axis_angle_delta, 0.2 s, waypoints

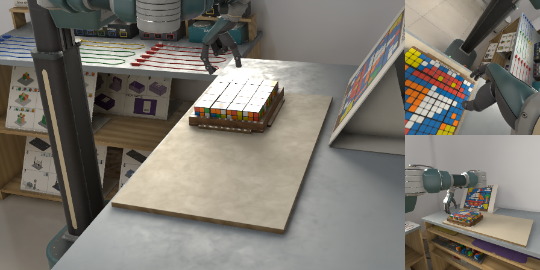R 430 34 105, 28 -1 -96, -96 2 -28, 66, tips 14 7 125, 24 88 126, 6 87 125, -10 40 66, -22 39 60. Base. Camera 942 -1360 657, -35 82 -46, 93 36 -6

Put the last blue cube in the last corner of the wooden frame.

position: -0.6 -1.3 2.0; rotation: 0.00 0.13 -0.99 11.2; gripper: 8.0; thumb: 0.1 -0.8 0.0; index: 0.0 0.6 -0.1; middle: 0.0 0.7 0.0; ring: 0.0 0.0 0.0; little: 0.0 0.0 -0.1
base: 0.0 -0.1 0.0
